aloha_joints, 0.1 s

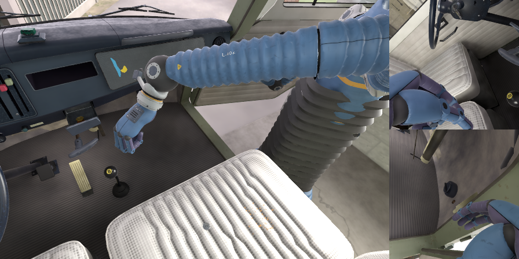R joints 23 7 -23 116 1 -101 24, 664 -81 -6, 0 0 -100, 100 0 0, 116, tips 15 -27 139, 23 111 142, 6 111 142, -11 111 137. L joints -38 131 13 82 88 -56 88, 777 728 232, 4 -1 -100, -43 -90 -1, 1, tips 17 -30 144, 16 -57 143, 6 -35 81, -9 -32 71. Torso joints 426. Camera 552 1073 752, 10 -66 -74, -96 -25 9
[-0.662, 2.295, 0.219, 1.429, 1.531, -0.971, 1.541, 0.01, 0.017, -0.030, 0.144, 0.016, -0.057, 0.143, 0.006, -0.035, 0.081, -0.009, -0.032, 0.071, 0.409, 0.119, -0.404, 2.032, 0.011, -1.757, 0.423, 1.00, 0.015, -0.027, 0.139, 0.023, 0.111, 0.142, 0.006, 0.111, 0.142, -0.011, 0.111, 0.137, 0.426]

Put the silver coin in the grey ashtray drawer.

[-0.605, 2.246, 0.154, 1.505, 1.516, -1.017, 1.656, 0.00, 0.016, -0.027, 0.143, 0.015, -0.057, 0.143, 0.006, -0.034, 0.082, -0.009, -0.032, 0.071, 0.408, 0.120, -0.404, 2.031, 0.011, -1.756, 0.423, 1.00, 0.015, -0.027, 0.139, 0.023, 0.111, 0.142, 0.006, 0.111, 0.142, -0.011, 0.111, 0.137, 0.426]
